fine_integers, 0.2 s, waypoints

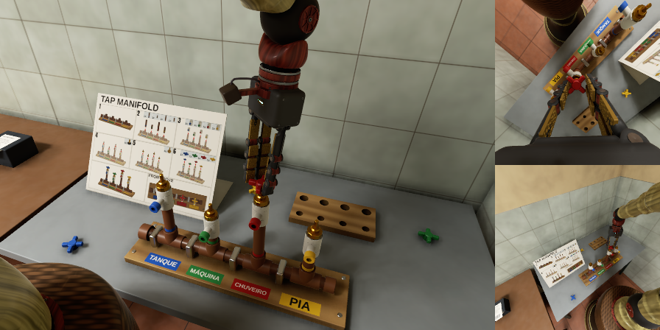R 293 -373 286, -5 10 -99, 91 42 0, 36. Base. Camera -177 -322 638, 82 -4 -57, -4 -100 2
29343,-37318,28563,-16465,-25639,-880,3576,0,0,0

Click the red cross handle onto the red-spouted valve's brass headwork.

29321,-37278,27947,-16469,-25648,-879,0,-1,3,0
